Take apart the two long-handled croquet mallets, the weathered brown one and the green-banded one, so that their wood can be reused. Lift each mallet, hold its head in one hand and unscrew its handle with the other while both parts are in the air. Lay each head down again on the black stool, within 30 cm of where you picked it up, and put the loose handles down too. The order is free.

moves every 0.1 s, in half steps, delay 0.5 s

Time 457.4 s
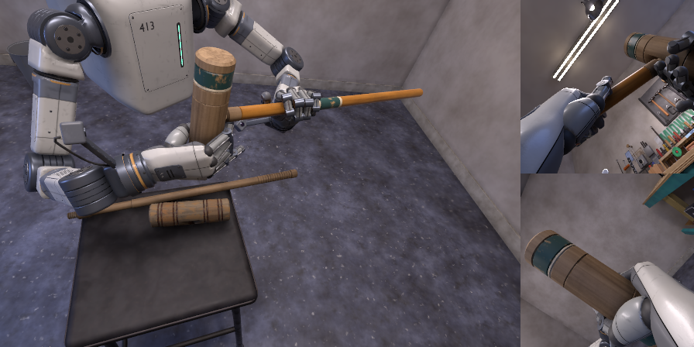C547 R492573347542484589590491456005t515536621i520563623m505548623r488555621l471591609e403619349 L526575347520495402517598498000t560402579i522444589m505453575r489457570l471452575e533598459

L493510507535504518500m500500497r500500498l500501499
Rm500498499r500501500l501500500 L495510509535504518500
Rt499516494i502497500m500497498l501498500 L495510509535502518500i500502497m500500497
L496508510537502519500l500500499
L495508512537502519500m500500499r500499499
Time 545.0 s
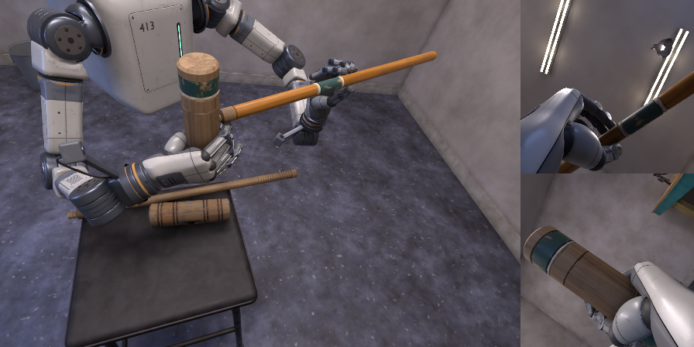C547 R491572346540473587588484455004t515537621i520563623m504547623r487555621l472585610e407623355 L551565379539433437541574446020t515472625i521437626m504437626r487439622l472439609e534596458

Rt500515494m501500500 Lt501487497
Lt501484495i500506498
Lt502475491i500511496m500507497r500503499
Lt503469487i499515494m500509496r501504499
L500498500504500504500
L499498501510500506500
L500498503516500512500i500515495r500505498
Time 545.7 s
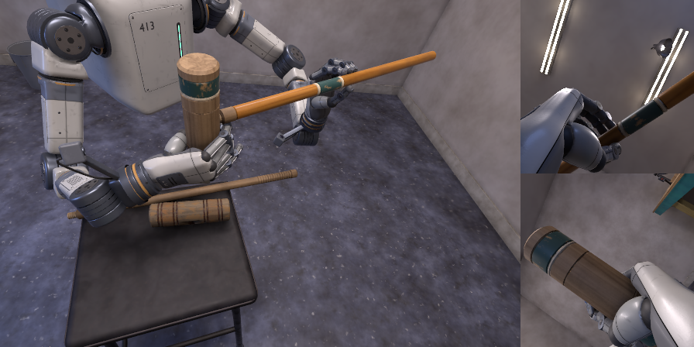C547 R491572346540473588588484455004t515537621i520563623m504547623r487555621l472585610e407623355 L551565379539433437541574446018t515471624i521438625m504438626r487438622l473441609e534596458

Rt501514495 L500496503525500517500
L499494504531500519500
L499494504531500519500
L499494501530500521500
L499492501530500521500
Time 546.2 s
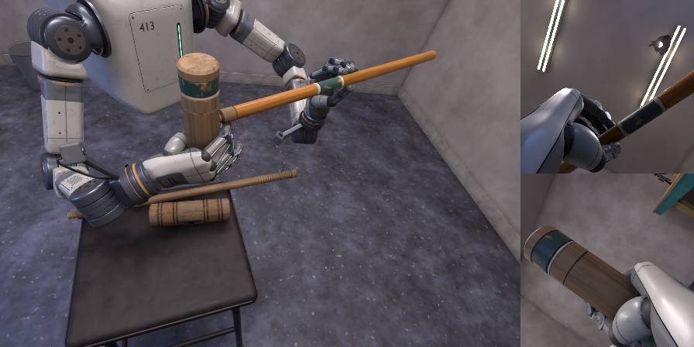C547 R491572346540473588588484455003t515537620i520563623m505547623r487555621l472585610e407623355 L551565379540436435539577449016t515469624i520438625m504438625r488438622l473441609e535596460

L499492501532500521500
R499498501 L499492501532500521500
L499492501532498521500
L499494501531498519500
L501494501530500521500
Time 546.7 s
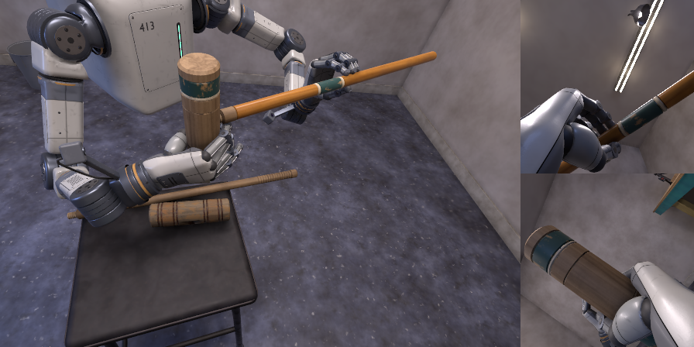C547 R491572346540473588588484455003t516537620i520563623m505547623r487555621l472585610e407623355 L551565379550463422525593472016t515469624i521438625m504438625r487438621l473441609e535589474

L503492500531500522500
L501492499531498522500
L501494499532498521500
L501496499532500521500
L501494499531500522500
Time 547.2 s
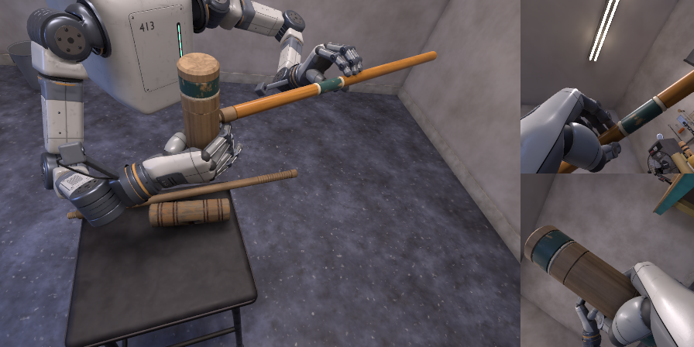C547 R491572346540473588588484455003t516537620i520563623m505547623r487555621l472585610e407623355 L551564379555498416506600502016t515469624i521438625m504438625r487438621l473441609e533580486

L501494499531498522500
L503496497531498522500
L501496496532498521500
Re504500501 L501496496532498521500e512470481
L501496496534500522500
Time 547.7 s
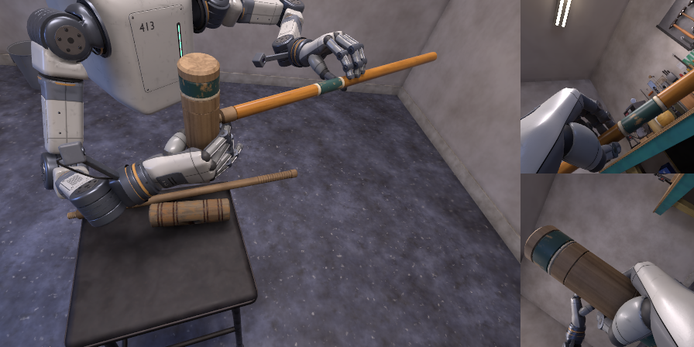C547 R491572346540473588588484455003t516537620i520563623m505547623r487555621l472585610e407623355 L552564379552533421487594531016t515469624i521438625m504438625r487438621l473441609e532571492

L501498496533500524500
L501498496531498522500
L501498496532498521500
L502498494532500521500
L502498494532500521500
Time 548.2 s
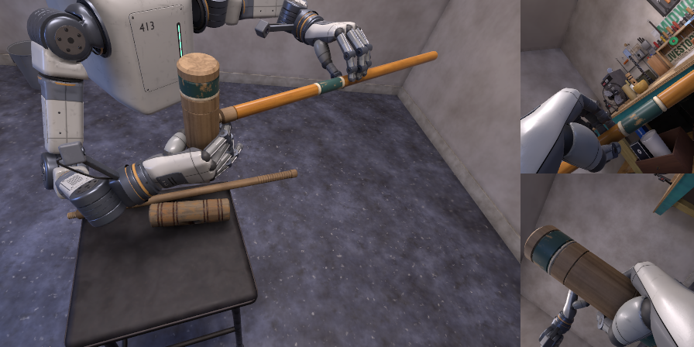C547 R491572346540473588588484455003t516537620i520563623m505547623r487555621l472585610e407623355 L552563379544563436470577556016t515469624i521438625m504438625r487438621l473441609e534564489

L502498494532498521500
L502498494531498522500
L502498494531498522500
L502498494531498519500
L501498493531498519500
